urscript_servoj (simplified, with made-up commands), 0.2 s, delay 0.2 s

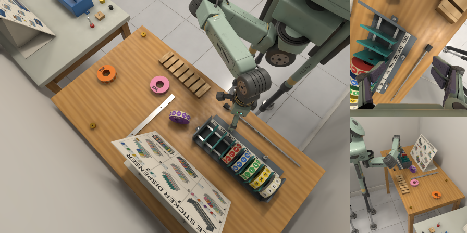R joints 66 113 -66 127 -57 94 127, 556 33 131, 0 0 -100, -87 -50 0, 106. Torso joints 583. Base. Camera 900 89 904, -22 -26 -94, -70 72 -3
servoj([1.1498, 1.9702, -1.1540, 2.2128, -1.0020, 1.6374, 2.2177])
rq_move(30)
set_torso([0.583])
set_base([0.000, 0.000, 0.0000])

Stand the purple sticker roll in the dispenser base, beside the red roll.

servoj([1.1507, 1.9696, -1.1532, 2.2133, -1.0023, 1.6374, 2.2165])
set_base([0.019, -0.023, 0.0000])
